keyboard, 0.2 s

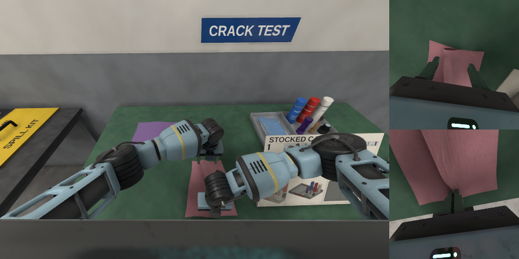R 66 622 172, -1 100 1, 100 1 1, 3. L 58 592 371, -2 100 0, 100 1 1, 68. Base. Head 0 46. Camera 642, 0 72 70, 100 0 0

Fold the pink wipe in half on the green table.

R> z3 L> a5 f10 w1 x8
